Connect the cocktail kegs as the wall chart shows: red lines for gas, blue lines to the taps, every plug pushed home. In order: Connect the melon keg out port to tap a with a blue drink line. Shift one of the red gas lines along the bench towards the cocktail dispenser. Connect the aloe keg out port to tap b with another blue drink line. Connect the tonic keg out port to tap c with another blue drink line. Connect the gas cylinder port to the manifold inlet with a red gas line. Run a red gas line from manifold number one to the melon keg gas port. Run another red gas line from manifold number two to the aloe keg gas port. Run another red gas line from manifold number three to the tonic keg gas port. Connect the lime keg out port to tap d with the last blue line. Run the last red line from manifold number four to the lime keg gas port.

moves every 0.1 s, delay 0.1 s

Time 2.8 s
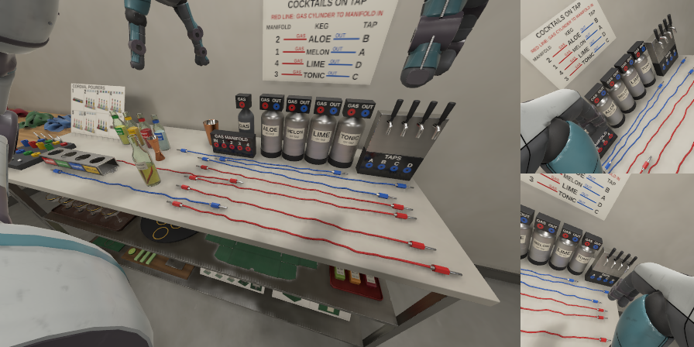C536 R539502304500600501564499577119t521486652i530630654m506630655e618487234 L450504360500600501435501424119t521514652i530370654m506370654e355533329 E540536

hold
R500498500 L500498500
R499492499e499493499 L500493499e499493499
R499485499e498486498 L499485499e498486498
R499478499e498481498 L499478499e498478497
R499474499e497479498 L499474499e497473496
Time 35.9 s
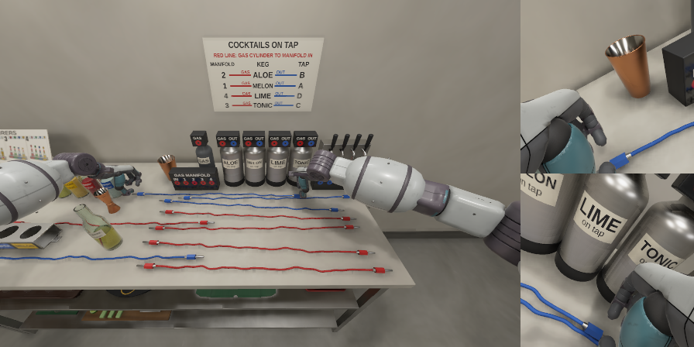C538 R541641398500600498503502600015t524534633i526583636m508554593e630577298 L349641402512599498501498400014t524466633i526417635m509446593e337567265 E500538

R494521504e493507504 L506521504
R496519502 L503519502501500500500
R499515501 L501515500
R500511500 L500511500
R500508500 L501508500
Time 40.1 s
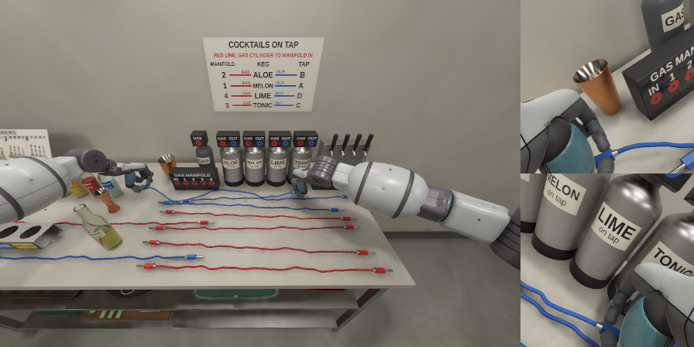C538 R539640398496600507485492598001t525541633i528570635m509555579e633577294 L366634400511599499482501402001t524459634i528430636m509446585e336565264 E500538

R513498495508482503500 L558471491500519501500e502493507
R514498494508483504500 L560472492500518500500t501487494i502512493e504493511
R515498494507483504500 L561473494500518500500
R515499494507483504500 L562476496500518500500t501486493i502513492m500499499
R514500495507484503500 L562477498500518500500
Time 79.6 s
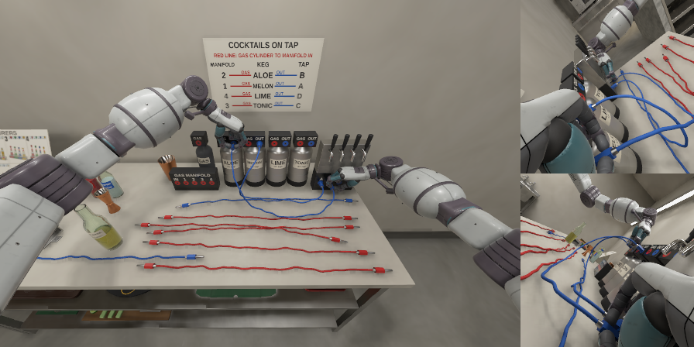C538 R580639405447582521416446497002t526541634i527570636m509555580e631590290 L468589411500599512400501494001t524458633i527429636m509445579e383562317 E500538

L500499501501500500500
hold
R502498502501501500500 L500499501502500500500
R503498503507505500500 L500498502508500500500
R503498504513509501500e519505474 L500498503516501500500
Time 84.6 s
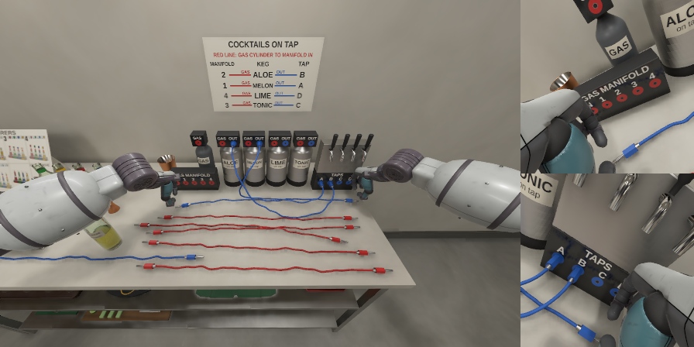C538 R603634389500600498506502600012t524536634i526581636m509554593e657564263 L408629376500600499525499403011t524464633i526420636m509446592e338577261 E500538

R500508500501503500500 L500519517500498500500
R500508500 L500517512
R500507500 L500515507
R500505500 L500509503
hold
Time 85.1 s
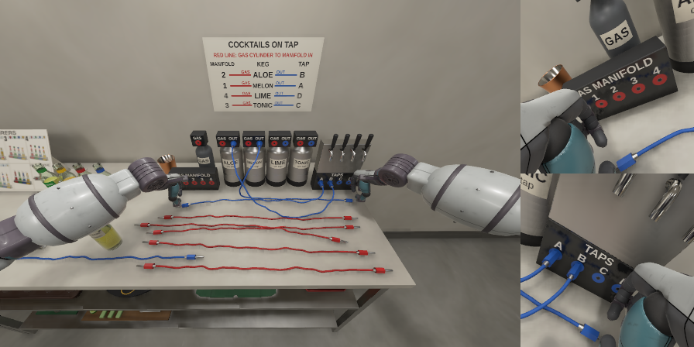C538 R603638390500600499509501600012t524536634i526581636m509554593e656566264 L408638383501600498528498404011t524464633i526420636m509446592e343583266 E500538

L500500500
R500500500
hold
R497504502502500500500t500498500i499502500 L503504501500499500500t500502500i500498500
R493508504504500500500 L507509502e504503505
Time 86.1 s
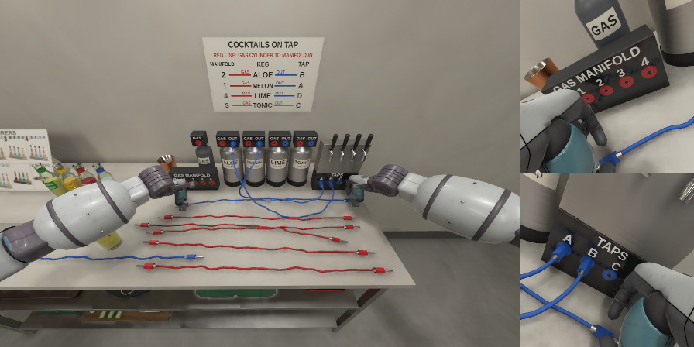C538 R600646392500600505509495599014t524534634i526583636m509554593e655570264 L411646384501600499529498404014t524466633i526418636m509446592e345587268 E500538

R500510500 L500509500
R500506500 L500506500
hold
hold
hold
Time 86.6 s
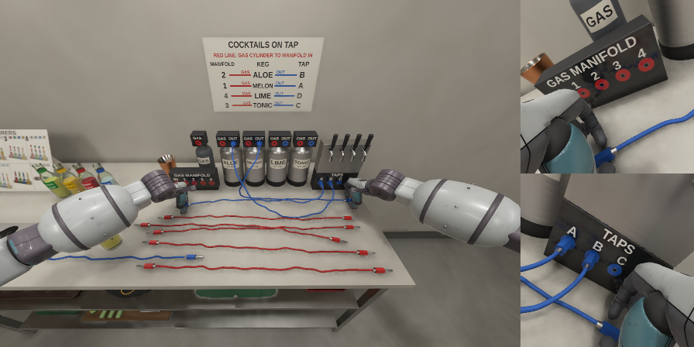C538 R600649392500600506509494599014t524534634i526583636m509554593e654572265 L411649384502600499529499404014t524466633i526418636m509446592e346589268 E500538

Rt500502500i500497500 Lt500498500i500503500
Rt500505500i501494500 Lt500495500i500506500
hold
Ri501494500 Li501506500
Ri501494500 Li501506500
Rt500501500i500494500 Lt500499500i501506500
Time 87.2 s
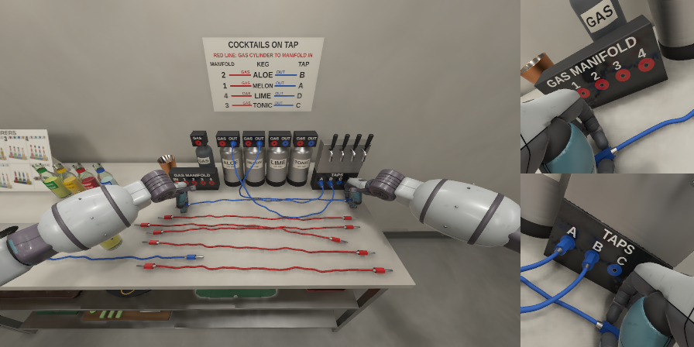C538 R600649392500600506509494599006t524539634i527575636m509554593e654572265 L411649384502600499529499404005t524461633i527425636m509446592e346589268 E500538

Rt500503500i500494500 Lt500497500i501506500
Rt500504500i501494500 Lt500496500i500501500
Rt500500499i500499499 Lt500497498i500503497
R500501500t501508496i502492495m500500498 Lm500500498
Rt502515492i503486490m500499496 Lt501496498i501506498
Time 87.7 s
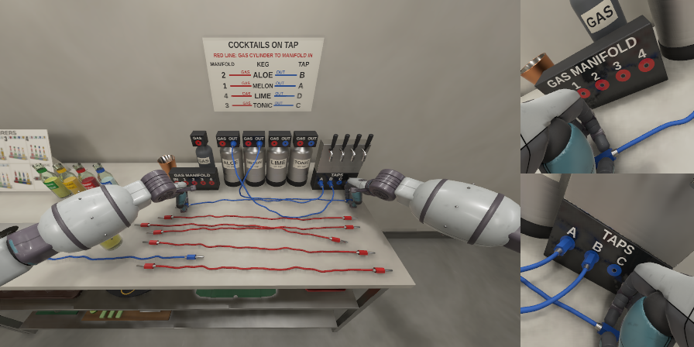C538 R600649392500600506509494599002t524540634i527570636m509554593e654572265 L411649384502600499529499404002t524460633i527429635m509446592e346589268 E500538

Rt503519490i504482488 Lm500500497
Rm500500496 Lt501495498i501506498m500500497
Rt503520490i504481488m500500496 Lt501494498i501506497
Rm500500496
Rm500500496 Lt501493497i502507496m500500499
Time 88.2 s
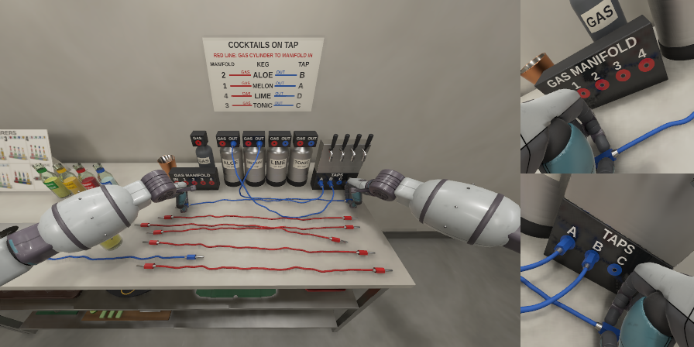C538 R600649392500600506509494599001t524541633i527570636m509554586e654572265 L411649384502600499529499404002t524460633i527430636m509446588e346589268 E500538

hold
Rm500500496 L501498499t501492497i501508496m500500498
R499497500e501495501 L503489492t501491497i501509496
R499495499 L505479485
R498492498500499500500m500501498 L507469478t501490496i502510495m500500499
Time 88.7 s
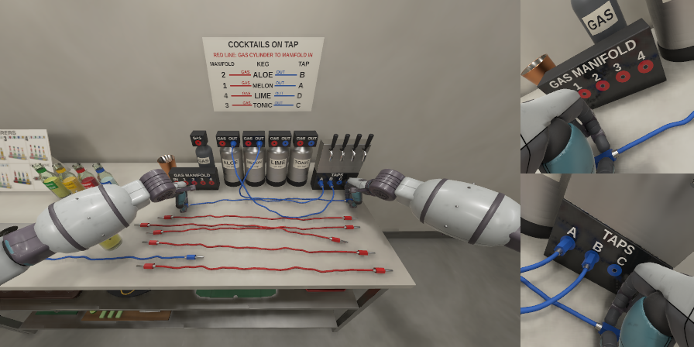C538 R599648392500600506509494599001t524541633i527570636m509554580e655570265 L412645381502600499529499404001t524460634i527430636m509446586e344587266 E500538

R497492498 L509464474500501500500e488482492
R496489499501498500500 L512456470500502500500t501489495i502511493m500500498e487478491
R496489498501496501500 L516452468500504500500
R496488498502494501500 L522448468500508499500t501488495i502512493
R496490497504491502500 L530450472500512499500t502487494
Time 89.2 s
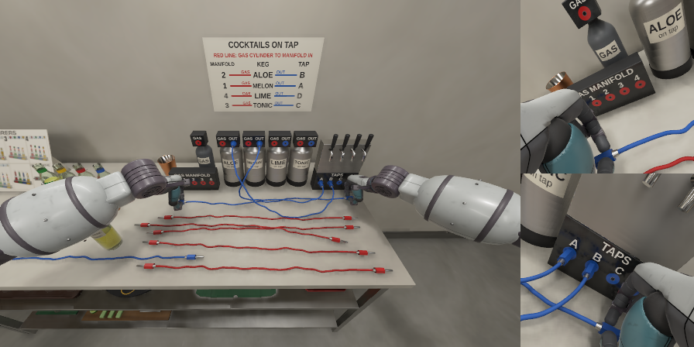C538 R598644391499600508505492600001t524541633i527570636m509555579e656569264 L418626367501600501525500403001t524460634i527430636m509445584e339580262 E500538

R496490497506486503500 L541454483501517498500i503513492m500500499
R497493498506482503500 L553462494502521497500e510497523
R497496498507480503500 L560470505502523497500t502486493i503514491e517503533
R498497499507480503500 L562476513502523497500e523507538
R499498499507481504500 L562481516502523497500t502485493i501515491m500499499
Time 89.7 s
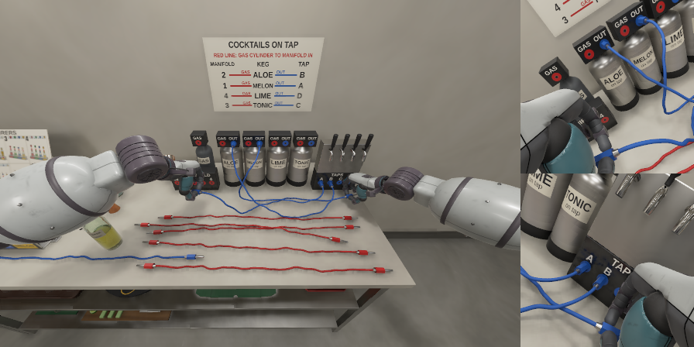C538 R595639390493598517477482596001t524541633i527570636m509555579e659565258 L443605362505600504492504400001t525459633i530431636m509446583e341576269 E500538

R499498499507482504500 L560483517503522497500
R499499498506483503500 L557486516503521497500t502484492i501516490m500500498
R498498499506484503500 L554486516503519497500
R499499499506484503500 L555487517503519497500t502483491i503517489e532503534
R498500499506484503500e497520496 L557487518503519497500e535502536
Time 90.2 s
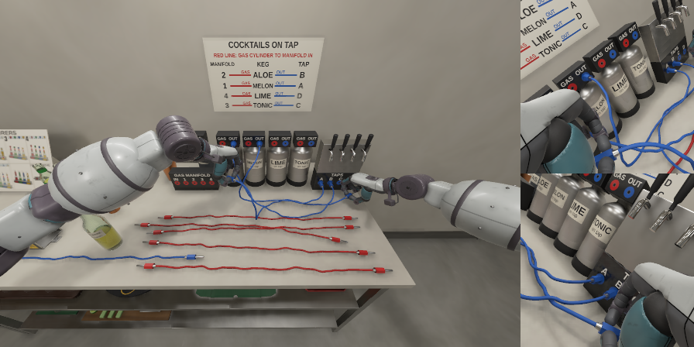C538 R594639390482595524450470581001t524541633i527570636m509555579e660564256 L473597370510599505456509411001t525459633i529431636m509445581e357581290 E500538

R498499499506483503500 L560487519503520497500t502482491i502518488m500499499e539502536
R498501498506482503500 L562488519503521497500e543503536
R499497500507482504500 L563487520503521497500t503481490m500499499e546499535
R498500499507481504500 L563489520503522497500e549499533
R498499500507481503500 L563491520504522496500e551499530
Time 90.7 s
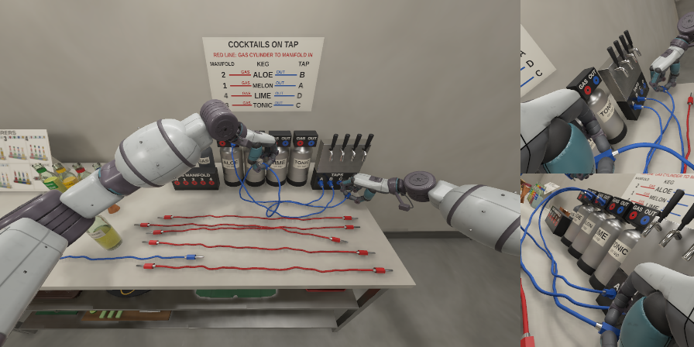C538 R592637389469591528430459558001t524541633i527570636m509555579e658574255 L505591380515599505427515434001t524459633i527431636m509444580e379581309 E500538

R498500500506481503500 L562492520504522496500
R498500501506482503500 L558495519503521497500
R498500501506482503500 L554497519503520497500
R498501502506483502500 L549500518503519497500
R499501503505484502500 L544501516503518497500
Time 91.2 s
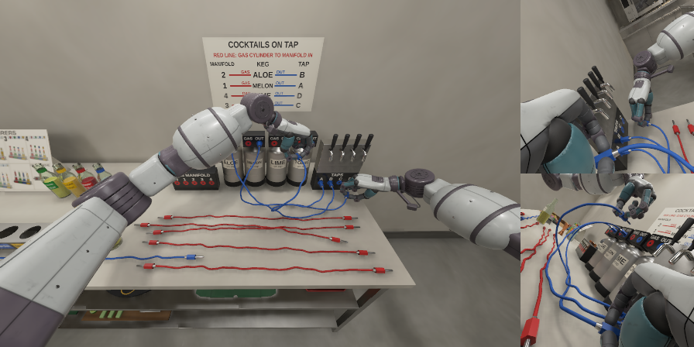C538 R591637389455585527418449527001t524541633i527570636m509555579e652584262 L535588390522598503408521468001t524459633i527431636m509444580e407579323 E500538

R499502505504486501500e484507524 L537501516503517497500
R499503507504487501500e483505527 L531502517503515497500
R499504511503488501500 L523505519503513498500
R498507515502491501500 L515508519502510499500
R499507517501494500500 L507507519501506499500
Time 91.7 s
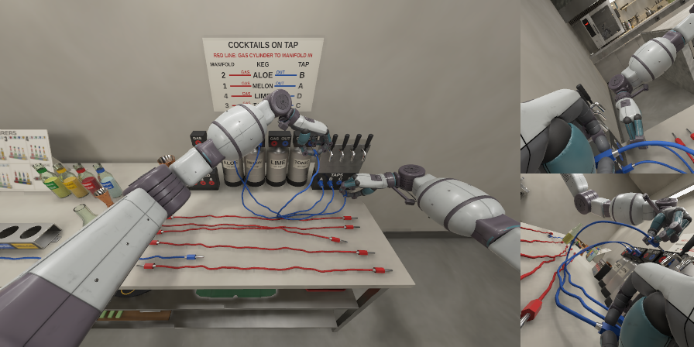C538 R590638393447582522417445503001t524541633i527570636m509555579e643589274 L552589399526597500404526496001t524459633i527431636m509444580e432577329 E500538

R499507515501497499500 L502506515
R499504510 L500504510
L500501503501500500500
hold
hold
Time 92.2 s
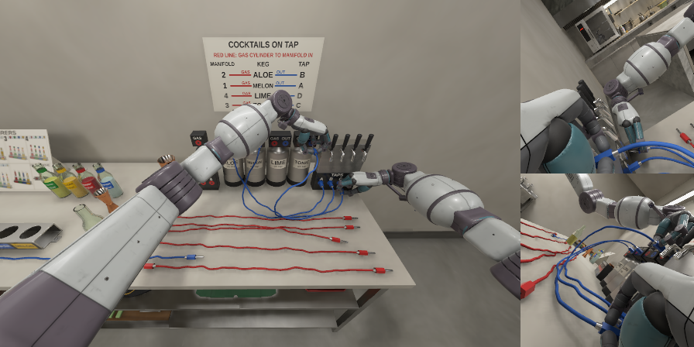C538 R590641398446581521417445499001t524541633i527570636m509555579e635591283 L554591405527596500404527500001t524459633i527431636m509444580e440576330 E500538

R501500500
R500501502 L499499502
R499502505499501499500 L498497503500498501500
R498503506498502499500 L498496504
R499502505 L499497504500499500500
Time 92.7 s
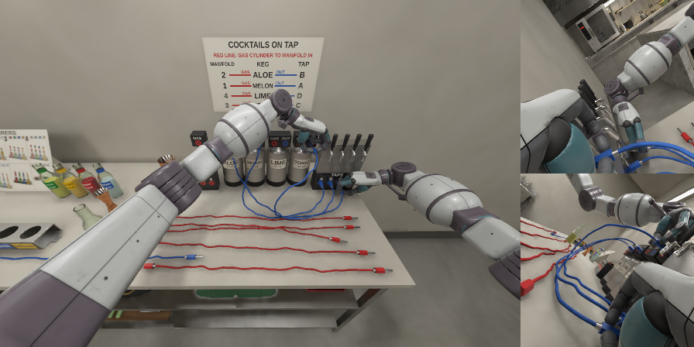C538 R590641399447582521416446500001t524541633i527570636m509555579e635591284 L553591405526597501403526498001t524459633i527431636m509444580e439575330 E500538

R500500505500500500500 L500499505
R500499506 L500500506
R500500506 L500500506
R500500505 L499500506501499500500
R501497504 L499499504502499500500
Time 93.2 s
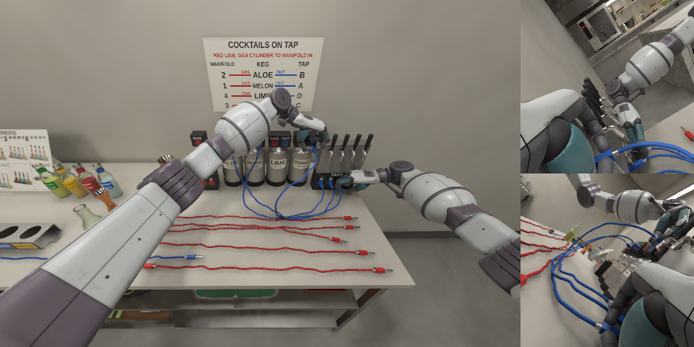C538 R589642402447582521416446501001t524541633i527570636m509555579e632591287 L553590408526596501404526498001t524459633i527431636m509444580e441574331 E500538

R503494502 L499497503502499500500
R505492502 L500496502503499500500i504519487m500500499
R506491502 L499495502503499500500e495495502
R505492504 L499495503503499500500
R503494505 L499496505
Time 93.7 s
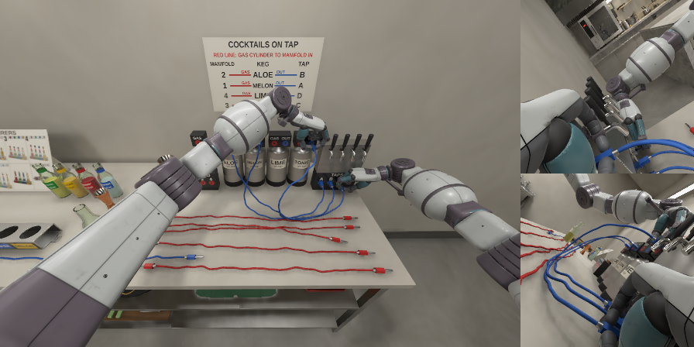C538 R591639403447582520416446501001t524541633i527570636m509555579e632590288 L552589410526596505403526497001t525459634i528431636m509444579e440573331 E500538

R502496505 L500498505502500500500
hold
R501498503
hold
hold
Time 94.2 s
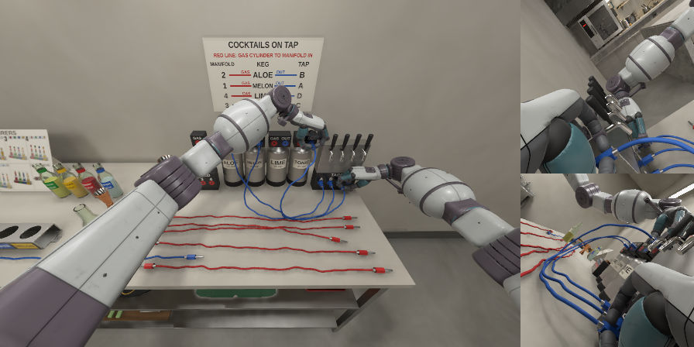C538 R591639405447582520416446501001t525541634i527570636m509555579e630589290 L552589411526596507403526498002t526459634i528431636m509444579e440572331 E500538

hold
R501498502507505500500e513501484 L500498502508498500500
R501498503514509500500 L500498503516496500500
R502498502518511500500 L499498502520495500500
R502497503519511500500 L499498503521495500500
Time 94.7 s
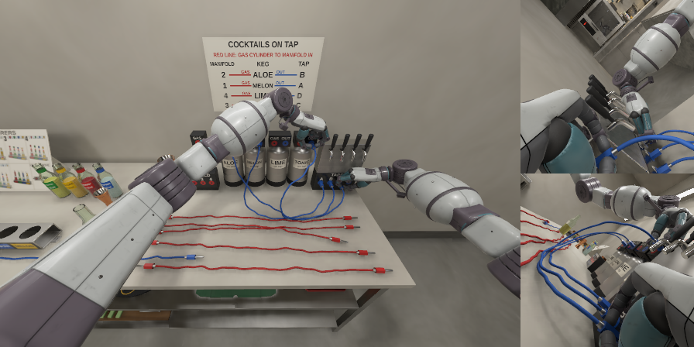C538 R591639406449579534416446501002t526540634i527570636m509555579e635590285 L552588412525595521403526498002t526460634i528431636m509444579e436574331 E500538

R502498505519511500500 L500499505521495500500
R502498507517511501500 L499500507520495500500
R502499509512508501500e501515484 L499500509520495500500
R503499511e495512497 L499501510519495500500t498479489
R503499513t498521490i504480487m500501500 L499501512513497499500
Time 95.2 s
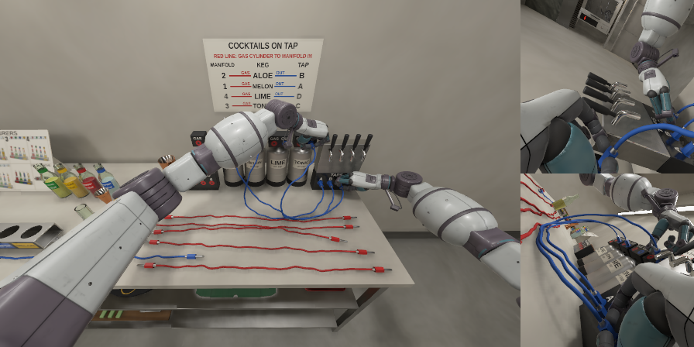C537 R591638409456568559416446500003t529539634i527570636m509555579e641598271 L553588415521582554403526498003t529461634i528431636m509444579e426579329 E500538

R502500514t498521489i504481488 L499501515
R502499514 L499500515
R502500512 L499500513
R502499510
hold
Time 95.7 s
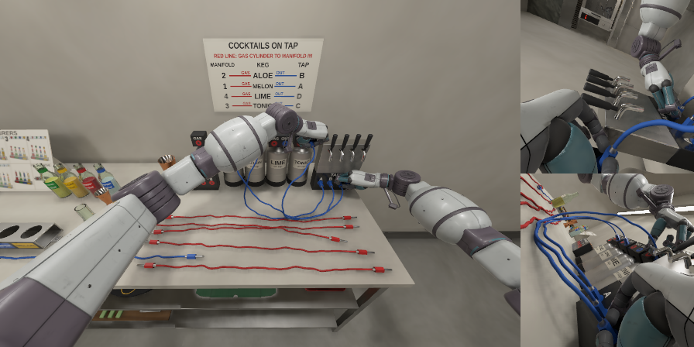C537 R591638412456567560416446500003t529539634i527570636m509556579e638600274 L553588418521577560404527499003t529461635i528431636m509444579e425581329 E500538

hold
R502499506 L499500506
R502499502 L499500503
R502499499 L499500500
R502499498 L499500498
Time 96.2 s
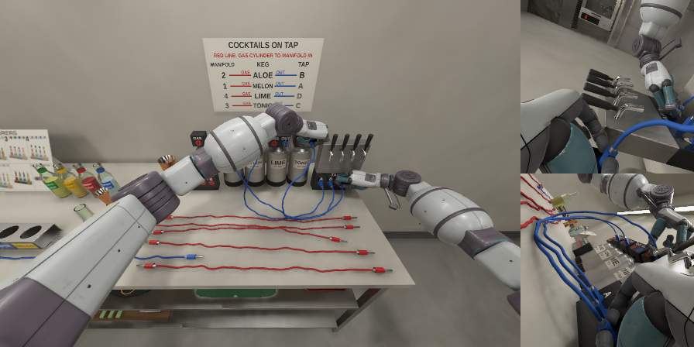C538 R591638410457567560416446500003t529539634i527570636m509556579e639600272 L552587417521577560404527499003t529461635i528431636m509444579e424581327 E500538

R502499498
R501499498 L499500499
hold
hold
R505493494t500511495i502490494 L497493495t499489495i501510495
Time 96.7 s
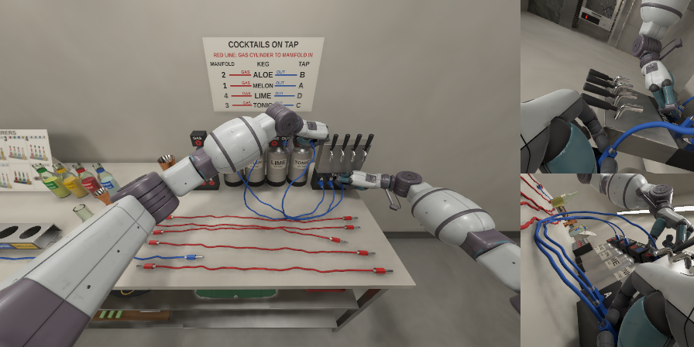C538 R592638409457567560416446500003t527539634i527570636m509556579e639600270 L552588416521577560404527499003t528461635i528430636m509444579e424581327 E500538

R508488489499501500500t501500500i500499500 L495487489500499500500t501500500i500501500
R511481483498504500500t501499500i500500499 L488481481499495500500t501501500i500500499
R511479479496507500500i500501499 L479480475497492499500i501499499e478497496
R506484479493510499500t499497500i499506500m500499504 L468488474495489498500t499503500i500494500m500501504e470503492
R501490483490512499500t498495499i499508500m500500507 L457497476493486497500t498505499i499491500m500500507
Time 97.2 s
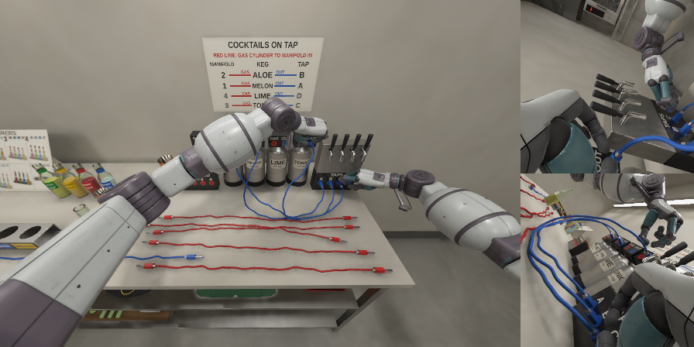C537 R596631404461570560416446509004t528539635i527571636m509556579e646596264 L546581409517579559405528490004t528461635i528430636m509444579e418581327 E500538

R499496486489513500500t497494499i499509499m500500507e522473477 L447507477492484497500t497506499i498491499m500500507
R498496486489514500500t497497499m500500507 L441509476492483497500t497503499m499500507
R498495485490514500500t499500500m500499506 L439511474491483497500t498500500m499501506
R497496484490514499500t499502500m500499505 L438512473492484497500t499498500m500501505
R497498485490513499500 L438514474492484497500t500498500m500501503
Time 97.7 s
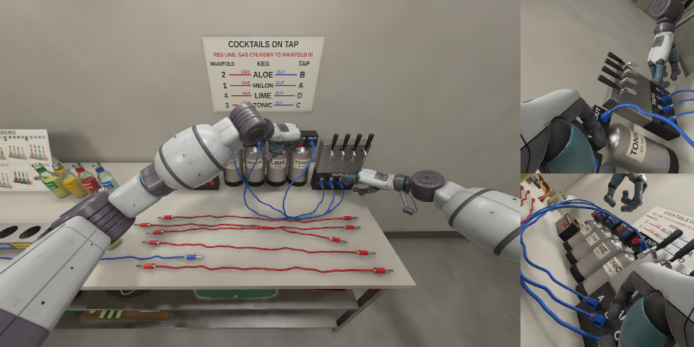C538 R596630395476582552422452539013t525534634i526581635m509554590e657581252 L517585395507586551414531460013t524466634i526419635m508445590e397588316 E500538

R496498487490513500500m500500502 L438516476492484498500m500500502e455508468
R496499487490513500500 L438518478492485498500e455505467
R497498487490512500500 L438519479492485498500e456503464
R497500486490512500500 L438520479492486498500
R497498487491512500500 L439518480492486498500
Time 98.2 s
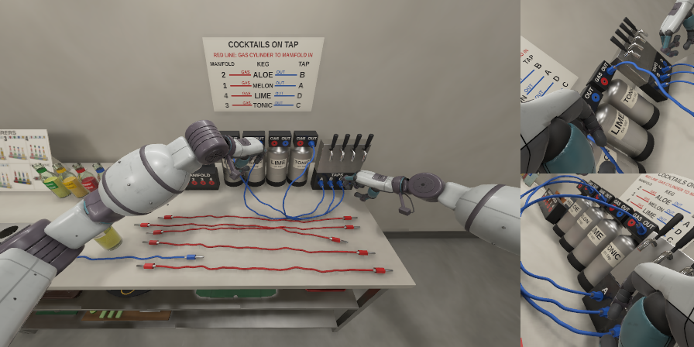C538 R595630387487590541433462564012t524536633i526581635m509554593e662566248 L485594382499591541430529435011t524464634i526419635m508446593e373594298 E500538

R497500486490512499500 L439521481492486498500
R497499487490512499500 L438522482492485498500
R497498488490513499500 L437522482492485498500e460490455
R497500488490513499500 L437522482492485497500e462485454
R497500488490513500500 L436522483493485497500e464483453
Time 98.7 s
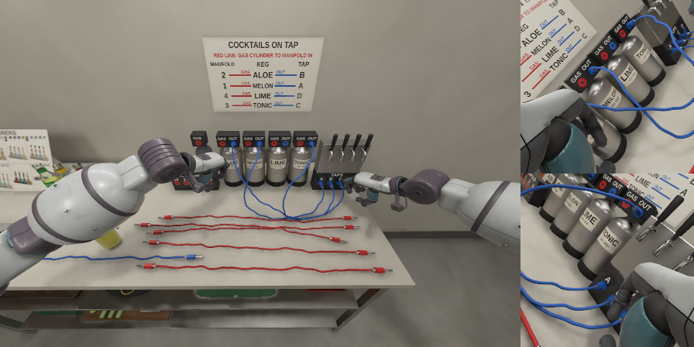C538 R593630380496596526450475583012t524536633i526581635m509554593e663560247 L452605372496596528451522416011t524464634i526419635m508446593e352592276 E500538

R497500488489513500500 L437523484492485497500e468481454
R498501488489513499500 L438523486492485498500e472478457
R498499489490513499500 L439522488492485498500e475475460
R498501489490513499500 L443523489493485497500e479476464
R497502490490512499500 L447521491493485497500e484478471
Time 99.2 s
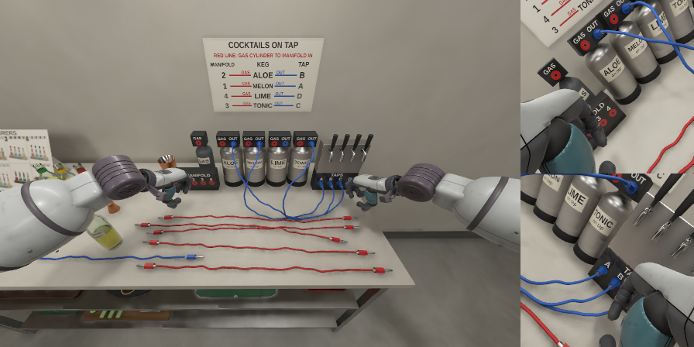C538 R592630373500600509471492595012t524536633i526581635m509554593e663560248 L420617363496599513476512404011t524464634i526419635m508446593e336581252 E500538

R498502492490511499500 L453520496493486498500e488482479
R498504493491511499500 L458521500494488498500e493488486
R498507494492510499500e496502511 L467523506494489498500
R499509496493508499500e496501511 L474522510495490499500
R500510498495505499500 L485522512497493499500
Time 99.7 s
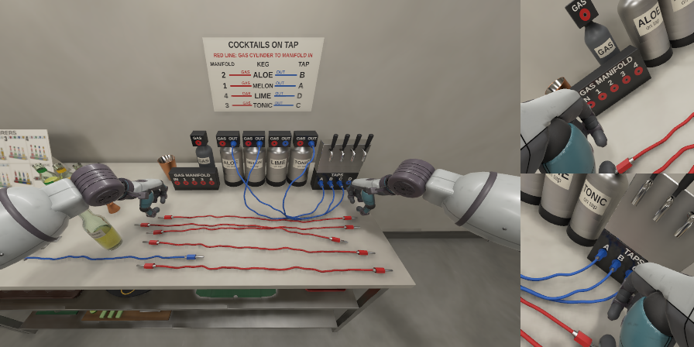C538 R592632368501600493490507599012t524536633i526581635m509554593e662562252 L399628363499600501499501400011t524464634i526419635m508446593e330574242 E500538

R499513499496503500500 L493522510498496500500
R500512499498502500500 L498518507499498500500
R501509500 L499514503
R500505500 L500508501
L500503500
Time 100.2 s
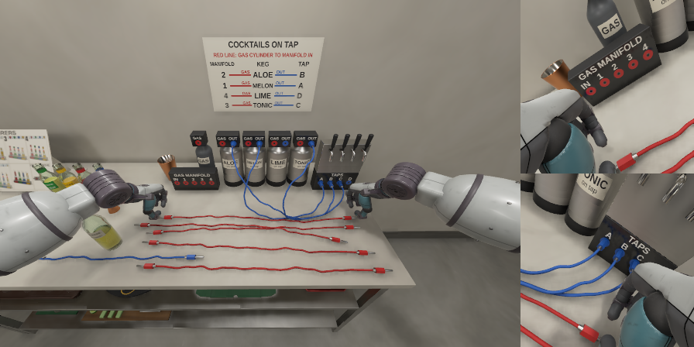C538 R591638367501599488495512599012t524536633i526581635m509554593e660563255 L395637366500600498505498400011t524464634i526419635m508446593e333579244 E500538

hold
hold
R496506500t500498500i500502500 L505505501t500502500i500498500
R492512499 L509512502
R492518499 L509518502
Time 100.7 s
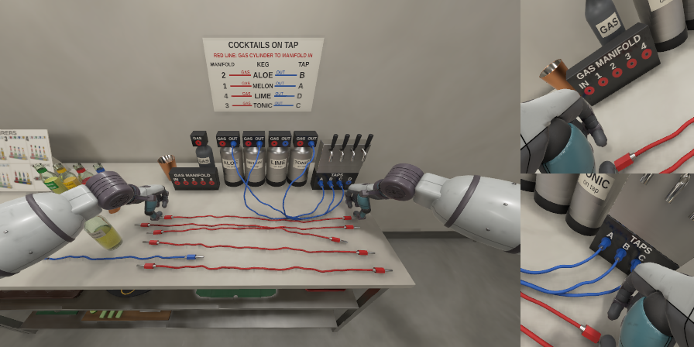C538 R590640367501599489495511599013t524535633i526582635m509554593e660564256 L397639367500600498505498400013t524465633i526418635m508446593e333580245 E500538

R494518500 L506518502501500500500
R497517500 L503517501
R499514500 L501515499
R500511500 L500512499
R500509499 L500509500
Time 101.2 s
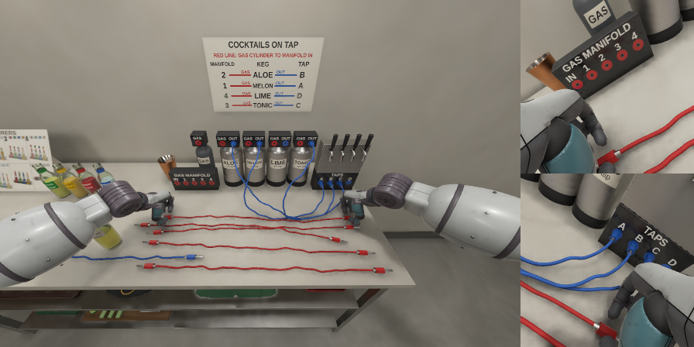C538 R588648367501599488495512599014t524534633i526583635m509554593e659568257 L399648367500600499505499400014t524466633i526417635m508446593e335585245 E500538

R500505500
L500502500
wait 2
Rt500502500i500498500 Lt500498500i500502500
Rt500505500i500495500 Lt500495500i500505500
hold
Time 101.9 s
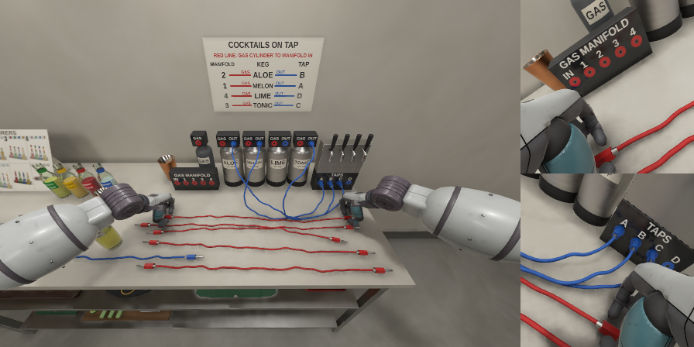C538 R588650367501599488495512599014t524534633i526582635m509554593e658569257 L399649367500600499505499400014t524466634i526418635m508446593e335586245 E500538

Ri500495500 Li501505500
Ri500495500 Li501505500
Rt500501500i501495500 Lt500499500i501505500
Rt500502500i501495500 Lt500498500i500505500
Rt500503500i501495500 Lt500496500i500505500
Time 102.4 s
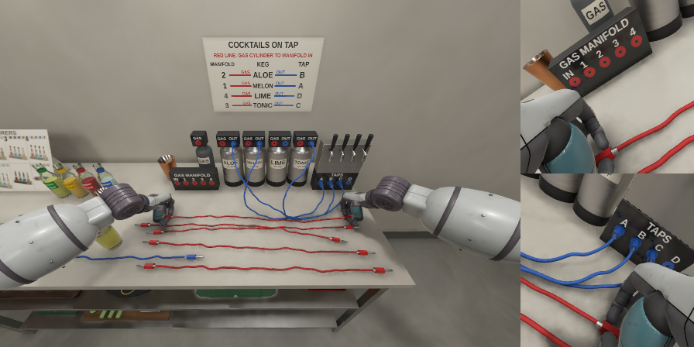C538 R588650367501599489495512599005t524539633i527574635m509554593e658569257 L399649367500600499505499400005t524461634i527426635m508446593e335586245 E500538

Rt500504500i500495500 Lt500496500i501505500
Rt500503498i500497498 Lt500497498i500503498
Rt502510495i502491495m500500497 Lm500500498
Rt502517491i503485491m500499496 Lt501494497i501506497m500500496
Rt502519490i503484490m500499496
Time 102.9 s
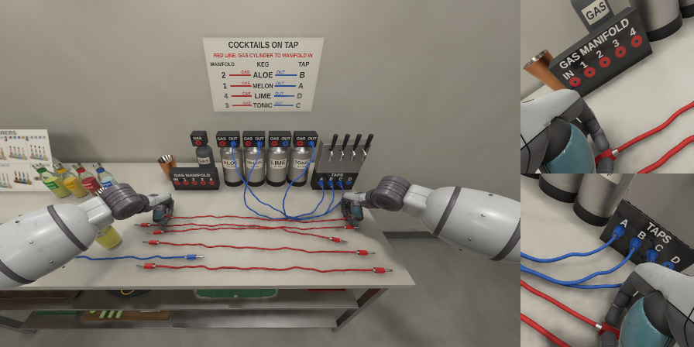C538 R588650367501599489495512599002t524540634i527571635m509554592e658569257 L399649367500600499505499400002t524459633i527429635m508445592e335586245 E500538

Rt503520490i504482490m500500496 Lt500493498m500500497
Rm500500496 Li501507497m500500498
Rt503520489i502481489m500500496 Lt501492497m500500498
Rm500500496 Li501508496m500500498
Lt501491496i502509495
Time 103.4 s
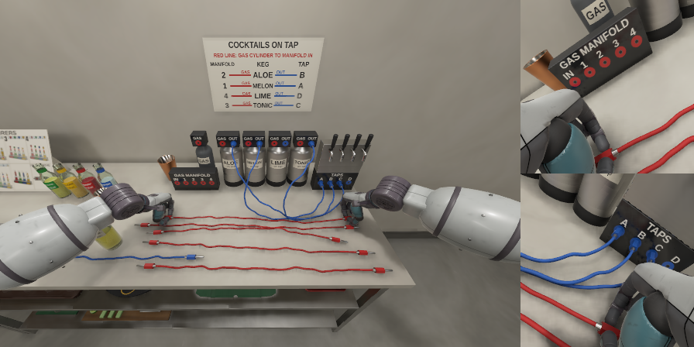C538 R588650367501599489495511599000t524541634i527570636m509554585e658569257 L399649367500600499505499400001t524459634i527429636m508445588e335586245 E500538

Rm500500496 Le497491503
L500500500e496485505
Lt502489496i502510495m500500498e495483505
Rm500502498 Le496484505
Lt502489495i502511494e496485505
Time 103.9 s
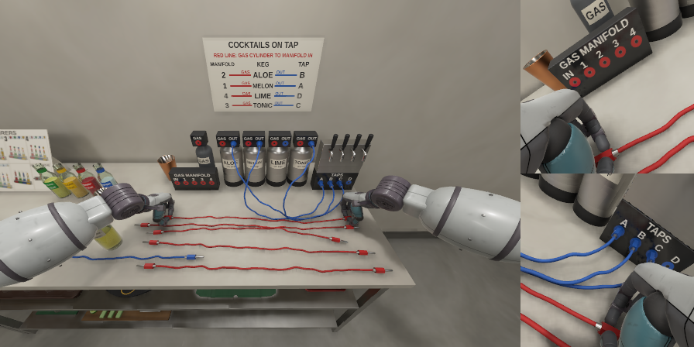C538 R588650367501599489495511599000t524541634i527570636m509554580e658569257 L399649367500600499505499400001t524459634i528429636m509445586e334582247 E500538

Le497485505
Lt502488494i502513493m500500499
hold
Lt502487493i501513492m500500499
hold
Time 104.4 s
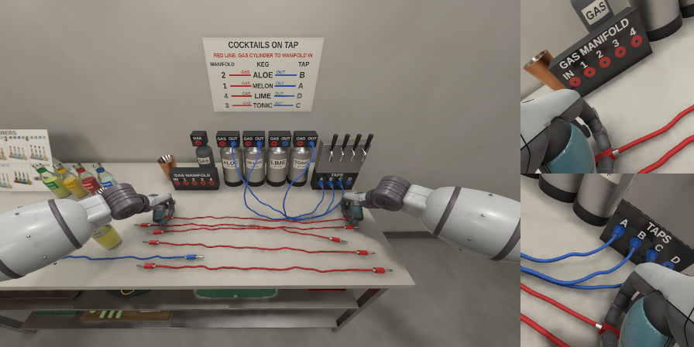C538 R588650367501599489495512599002t524541634i527570636m509556579e658569257 L399649367500600499505499400001t525458634i529430636m509445584e333576248 E500538

Lt502486493i501514492m500500499
hold
R499499499 Lt502484492i503515491m500500498
R497490497 L501498500
R494478494 L502495500
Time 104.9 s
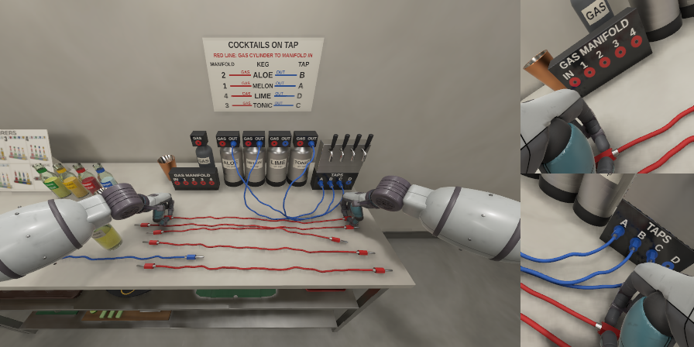C538 R588650367501599488495512599002t524541634i527570636m509556579e658569257 L399649367500600499505499400001t524459634i527430636m509445582e333576248 E500538

R491467491 L503491500500501500500t503483492i504516490m500499499
R487460488500499500500 L503490500
R483453488500497500500e504484498 L504488501500503501500t503482491i504517489
R477447488500495500500e502483503 L505487501499506501500
R467448491500491500500 L504488503499509502500t503481490i504518488m500500499
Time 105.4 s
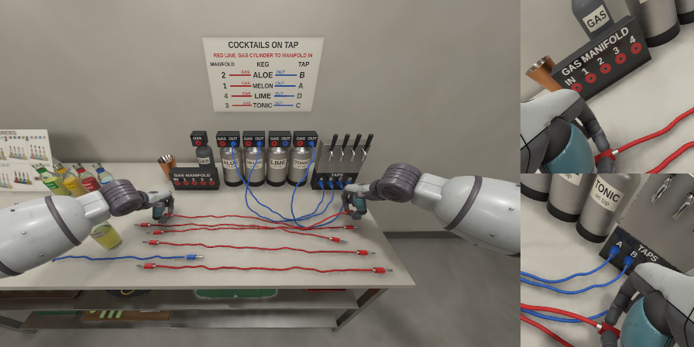C538 R583632362501599490493511599002t524541634i527570636m509556579e660563255 L400645368500600499503499400001t524459634i527430636m509444581e333575249 E500538

R457452495501488500500 L502490505499512502500
R447460501501485500500 L501492506499516503500
R441467506501484500500 L500493507499517503500
R437475510501483500500e476505547 L499496508499518503500e501494507
R436478512502483501500e471504549 L499497509499518502500
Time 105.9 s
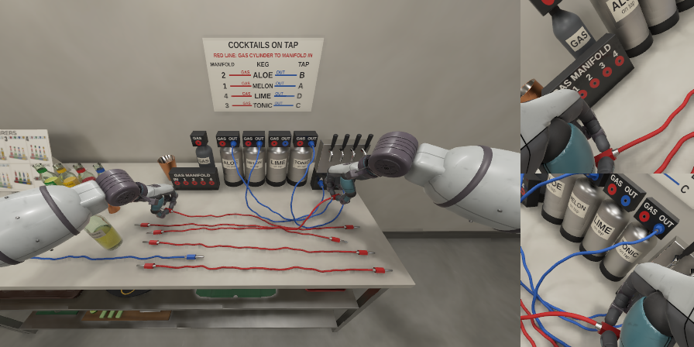C538 R560609360504600493472508596001t524541634i527570636m509556579e655562267 L401640370494600498479497402001t524459634i527430636m509444580e333573251 E500538

R435480512502483501500e468504549 L498496509499517502500
R435482512502484501500e465505548 L498497508499517502500
R436483513502485500500e462502548 L498497508499517503500
R436484513502485500500 L498498508499516503500
R436485513503484500500 L498499507498516503500
